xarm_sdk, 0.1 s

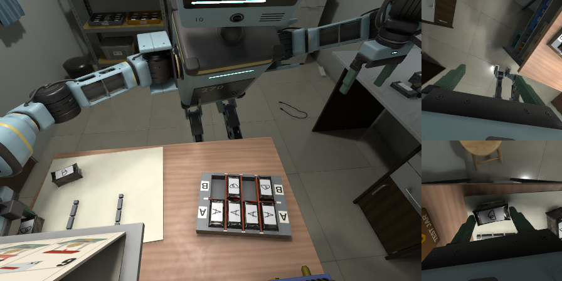R 504 -672 49, 0 0 -100, -100 -3 0, 75. L 449 294 248, 0 0 -100, 0 -100 0, 110. Base. Camera 810 -266 595, -63 19 -76, 29 96 0
right.set_servo_cartesian([504.4, -672.1, 48.6, -180.0, 0.2, -88.5])
right.set_gripper_position(578)
left.set_servo_cartesian([448.8, 293.5, 248.4, 180.0, 0.0, 0.0])
left.set_gripper_position(850)
base.move(0.0, 0.0, 0.0)

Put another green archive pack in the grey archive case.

right.set_servo_cartesian([504.4, -672.1, 48.8, -180.0, 0.2, -88.5])
right.set_gripper_position(538)
base.move(-0.1, -0.2, 0.0)
